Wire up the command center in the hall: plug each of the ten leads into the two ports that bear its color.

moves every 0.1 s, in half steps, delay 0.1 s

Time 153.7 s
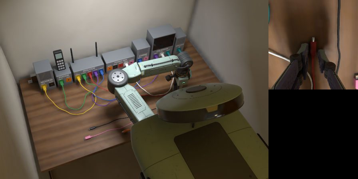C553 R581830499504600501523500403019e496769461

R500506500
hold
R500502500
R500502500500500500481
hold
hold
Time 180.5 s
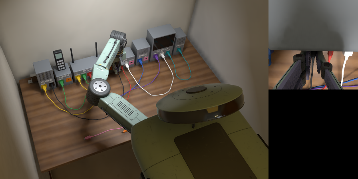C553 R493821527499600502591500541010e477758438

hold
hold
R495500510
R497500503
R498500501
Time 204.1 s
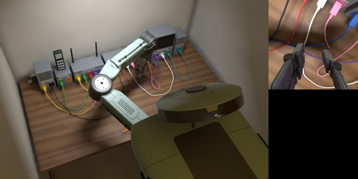C553 R524809509491599506552499586044e474750430

R458500385499446503500e462480405
R457500386499446503500e469478401
R456500384499444503500e475476396
R458502385497444503500e481480394
R459506387497446503500e489484393
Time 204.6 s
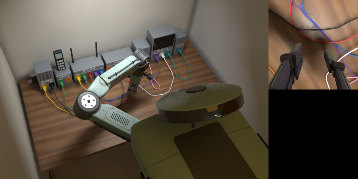C553 R513809478486599502502499600044e466744402

R459514392497448503500e494492393
R463524403496454501500e500496404
R470534422498462501500
R479534444499472503500
R486526464498482501500
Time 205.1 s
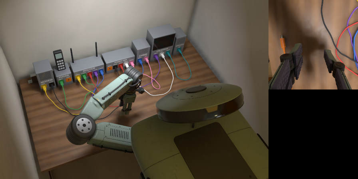C553 R503816452485599495460499592044e465744377

R493514481498490501500
R497506493
hold
hold
B499500500
B490498500
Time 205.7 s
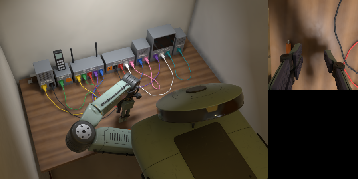C553 R502818448485599493455499589044e466744375

B476494500
B465491500
B463491500
B472494500
hold
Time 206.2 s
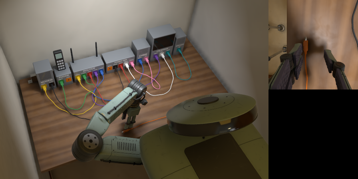C553 R511818436485599493455499589044e475744362

hold
hold
hold
hold
hold
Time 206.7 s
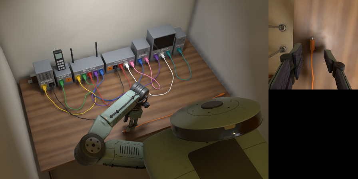C553 R511818435485599493455499589044e475744363

R500502500500500500475
R502510499500502500500
R504522500
R504534500500504500500
R504538500500504500500
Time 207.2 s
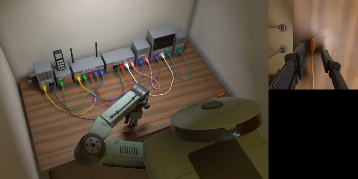C553 R512822435485599493456499590024e474746364

R504534500
R502528499
R500520500
R500512500
hold
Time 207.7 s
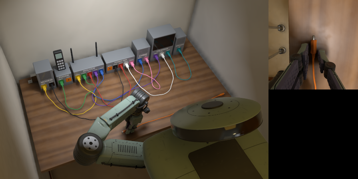C553 R512830435485599493457500590019e473750366

hold
R500502500500500500481
hold
hold
hold
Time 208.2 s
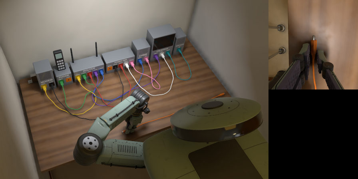C553 R513830435485599493457500590011e473750366

hold
hold
hold
hold
hold
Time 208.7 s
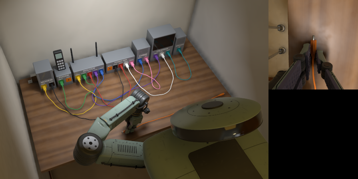C553 R513830435485599493457500590010e473750366

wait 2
R498492501
R497482503500502500500
R490466508500506500500
R478452515500514500500e508480488
R455448532499526498500e507484491
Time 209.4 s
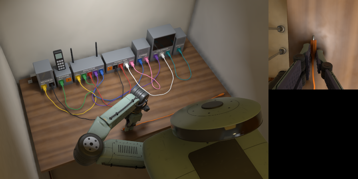C553 R510823437484599494462499592010e474747364

R432450552500540500500
R415460563500548500500
R410472567501552502500
R409484569501554502500e491520523
R403494571501556502500e491522527
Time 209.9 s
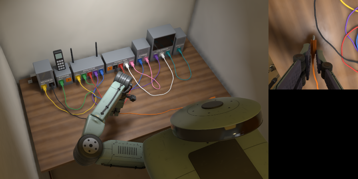C553 R490813452484599500501500600010e473749365

R405502571501554502500e491526531
R403502571501556502500e491528533
R405502571501556502500e493526543
R401500572503558503500e494526547
R405500571503556503500e497524555
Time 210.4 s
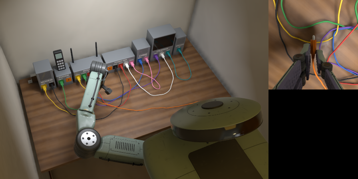C553 R461813473487599509556500583010e471757377

R407502570501554502500e501524564
R414506565501550502500e504524567
R421512558501544504500e508520566
R439518547501536504500
R454524537501528504500
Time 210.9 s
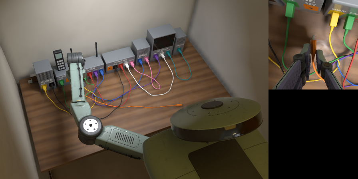C553 R439815489492599513586500551010e472764396

R466524528501520502500
R474522521501514502500
R483516513501510502500
R490510508
R495504504500502500500
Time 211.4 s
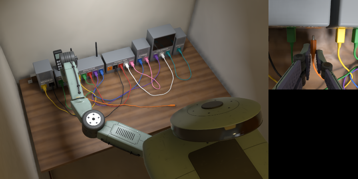C553 R432820494493599515592500540010e474767403

hold
hold
R500502504503500501500
R497504510503498501500
R494502513
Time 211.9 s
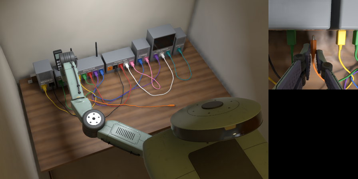C553 R432820495493599516592500540010e474768404

R494500513
R495500515
R495500515
R494500517
R493500520
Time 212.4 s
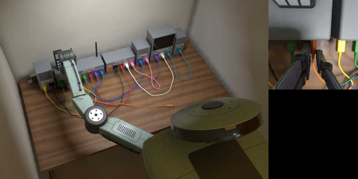C553 R430820498493599515592500540010e476768410

R492500518
R493500515
R494502517
R495502515
R497502510
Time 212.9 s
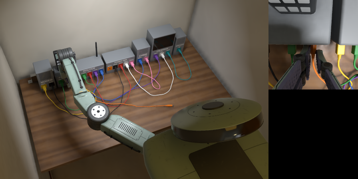C553 R430820499494599514592500540010e478768413

R500502504
R501502502
R500502500
hold
hold
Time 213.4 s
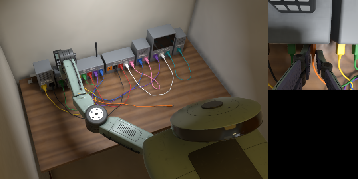C553 R430820499493599516592500540010e476768410

R501500502502500499510
R501500502502500499508e499490498
Re500492496
hold
R501498497
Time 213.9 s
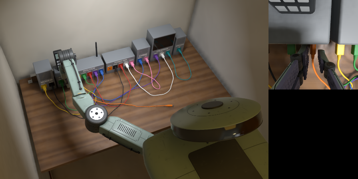C553 R430820499493598517592500540019e476767409

R503490497498502501500
R512478493498504501500
R525466488500510500500
R550462485500520500500
R582468486497534499500
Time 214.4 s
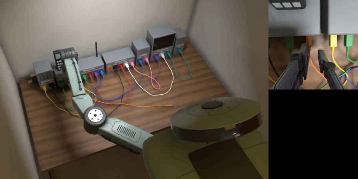C553 R436814497494598517595500532019e474764404

R608478485496544500525e489486459
R618486483495550498500e492486462
R624490483495554498500e494492468
R623494481496552500500e495498476
R629498479496552500500e497500486
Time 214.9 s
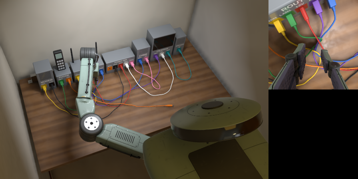C553 R468809492500599514599502487040e472762394

R626502478495552498500e499502496
R627502479495552498500e501502508
R625500480496552500500e503500514
R627500479496552501500e505496519
R629500479496552501500e508500531
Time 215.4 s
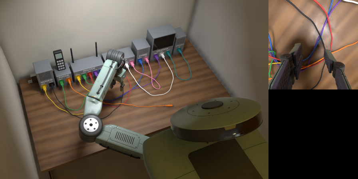C553 R503810486505599509581502442044e472761395

R624500478496552501500e511500539
R625502480496552501500e514496548
R625502480496550501500e520498557
R624502478496550501500e523496560
R623508479496550501500e531498570
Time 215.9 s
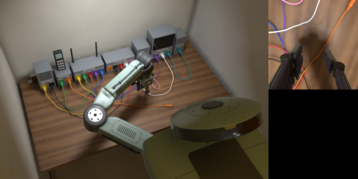C553 R533810481505600504549501413044e475760405

R621518480498548501500e537502574
R605532483498542501500e534510566
R582540486498534501500
R562538489500526500500
R538526494500516500500
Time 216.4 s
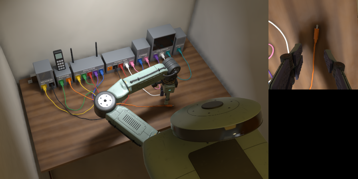C553 R563818476503600501509500400044e486762425

R520514497500508500500
hold
hold
hold
hold
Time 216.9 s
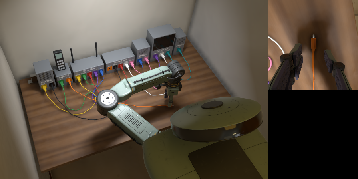C553 R565820475503600501506500400044e487763427

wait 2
R498498501
hold
R500500500
hold
R500502500500500500475
R500512500
R500522500
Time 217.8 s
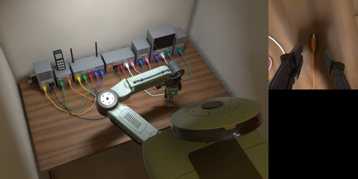C553 R565821475503600501506500400038e487764427

R502532499
R502536499500498500500e498512501
R500534500e497508499
R500526500
R499518498
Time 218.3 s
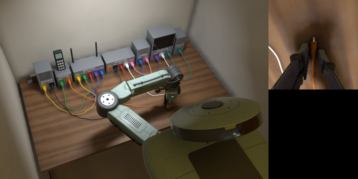C553 R565829475503600500507500400019e486767428

R500510500
hold
hold
R498502501500500500481
hold
hold
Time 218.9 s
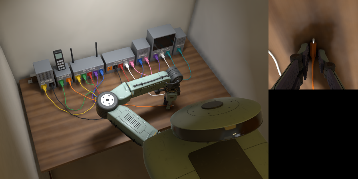C553 R565830475503600501507501400015e486768428

R500502500
hold
hold
hold
hold
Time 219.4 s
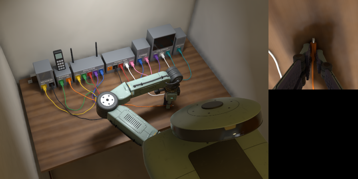C553 R565831475503600501507500400010e486768428

hold
hold
R500494500
R500482500
R500464500
R500450500
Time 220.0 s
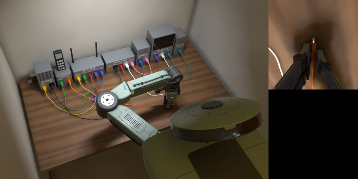C553 R565828475503600501507500400010e486767427

R495442504500496500500
R488442507498492501500e499466492
R470452516498480501500
R451458527500464500500
R435470538500454500500
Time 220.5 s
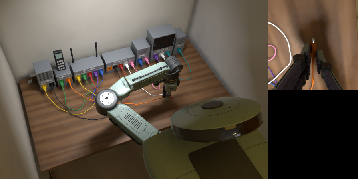C553 R559812479503600501523500403010e485759424

R427478543500448500500e485484472
R423486544500446500500e487482473
R424492542501448502500
R423498544501446502500
R425500544503446501500
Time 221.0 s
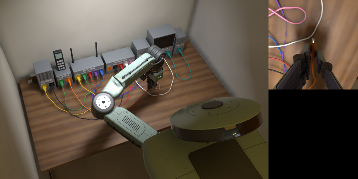C553 R538809491503600502567500426010e482756418

R421500545503444501500e496494491
R422500543500446500500e501490497
R423500544500446500500
R425502544501446502500
R425500544501446502500
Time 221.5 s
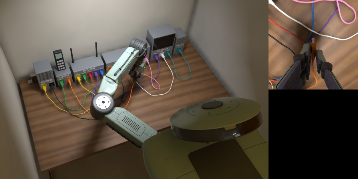C553 R516809503501600503595499470010e482756418

R423500544503446501500e508498514
R425502544503446501500e510496515
R430504542501450502500e514498520
R441514535501458502500
R453524529501466502500
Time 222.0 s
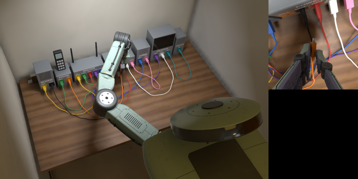C553 R497810514500600503598500518010e485756423

R462534523501472502500
R470538518502480499500
R477536513502484499500
R482530509501486502500
R488520509501492502500
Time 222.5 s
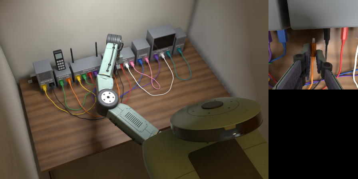C553 R488819519499600503593500537010e486762426

R493512505500496500500
R498506501500498500500
R500502500
hold
hold
R498500507500498500500
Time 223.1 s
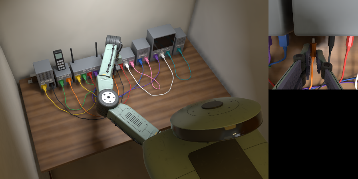C553 R488821519498600503592500539010e487763427

R494500513499496498500
R492500514
R494500513500498500500e511492513
R495500515e512494515
R495498515
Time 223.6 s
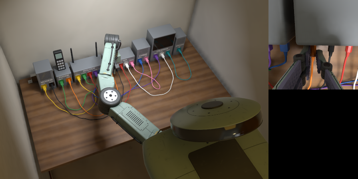C553 R486821523499600503591500541010e490763431

R492500518
R491502521
R492502518
R493502515
hold
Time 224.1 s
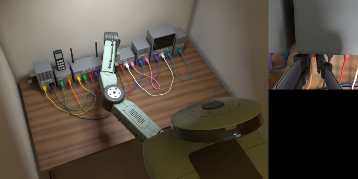C553 R485821525500600501591500541010e492764434

hold
R495502510
R498502505
R499502503
R500502500
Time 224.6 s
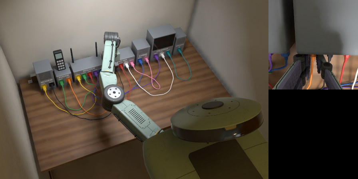C553 R485821524499600502591500541010e491763433

hold
hold
R500500500500500500510
R500500500500500500509
hold
